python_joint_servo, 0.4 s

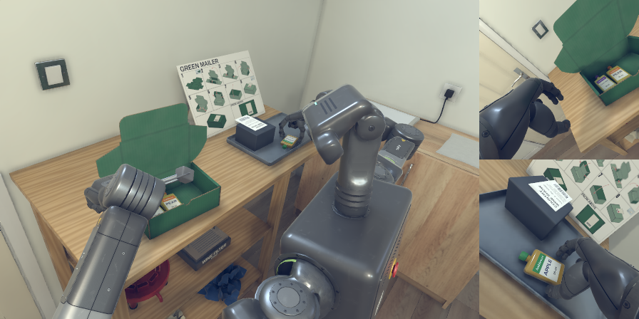R joints 110 97 -94 91 95 -60 -10, 440 -582 885, 0 0 -100, 100 5 0, 64, tips 15 8 125, 24 87 125, 6 87 125, -10 40 66, -21 39 59. L joints 98 70 -51 130 79 -84 44, 441 241 1041, 21 -5 -98, -94 25 -21, 42, tips 15 -19 125, 23 -75 125, 6 -75 125, -10 -40 66, -22 -39 60. Torso joints 181. Base. Camera -9 509 1531, 44 -70 -56, -81 -58 9
right.servo_j([1.914, 1.689, -1.635, 1.589, 1.655, -1.046, -0.170])
right.gripper.move(0.064)
right.move_thumb(0.015, 0.008, 0.125)
right.move_index(0.024, 0.087, 0.125)
right.move_middle(0.006, 0.087, 0.125)
right.move_ring(-0.010, 0.040, 0.066)
right.move_little(-0.021, 0.039, 0.059)
left.servo_j([1.703, 1.226, -0.887, 2.273, 1.380, -1.460, 0.764])
left.gripper.move(0.042)
left.move_thumb(0.015, -0.019, 0.125)
left.move_index(0.023, -0.075, 0.125)
left.move_middle(0.006, -0.075, 0.125)
left.move_ring(-0.010, -0.040, 0.066)
left.move_little(-0.022, -0.039, 0.060)
torso.move(0.181)
base.move(0.000, 0.000, 0.000)

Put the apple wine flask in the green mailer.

right.servo_j([1.900, 1.696, -1.639, 1.633, 1.682, -1.033, -0.209])
right.move_thumb(0.015, 0.007, 0.125)
right.move_middle(0.006, 0.086, 0.125)
left.move_little(-0.021, -0.039, 0.060)
